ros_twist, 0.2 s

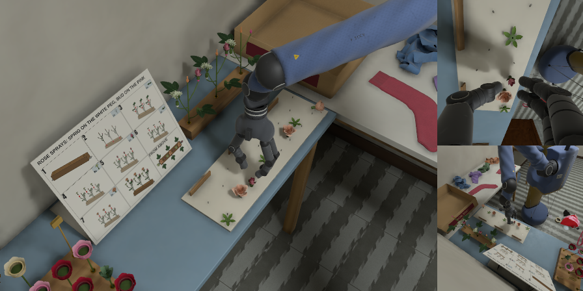R 363 -769 86, 9 24 -97, -68 73 12, 30, tips 0 -27 176, 15 26 178, -15 26 178. Base. Camera 730 -60 1183, -22 -58 -78, -94 35 0

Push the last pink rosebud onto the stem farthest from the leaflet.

twist: {linear: {x: 0.022, y: 0.030, z: -0.033}, angular: {x: 0.00, y: 0.00, z: 0.00}}
gripper: {position: 0.030}
thumb: {thumb_x: 0.000, thumb_y: 0.000, thumb_z: 0.000}
index: {index_x: 0.000, index_y: 0.000, index_z: 0.000}
middle: {middle_x: 0.000, middle_y: 0.000, middle_z: 0.000}
cmd_vel: {linear: {x: 0.000, y: 0.000}, angular: {z: 0.00}}
